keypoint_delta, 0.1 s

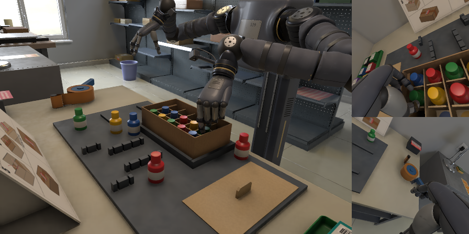R -127 195 1141, 0 100 0, -91 0 -41, 96, tips 15 -12 123, 21 106 124, 4 106 125, -13 107 122, -28 104 102. L 89 295 601, 0 100 0, 49 0 87, 13, tips 15 -27 124, 15 -65 125, 7 -45 62, -10 -43 56, -22 -41 51. Base. Camera 386, 1 41 91, 100 -3 0

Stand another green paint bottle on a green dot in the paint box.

R500500500 L490480483500500512489501501t500505500i500493500m500501505r500501502l501502503 B500500500
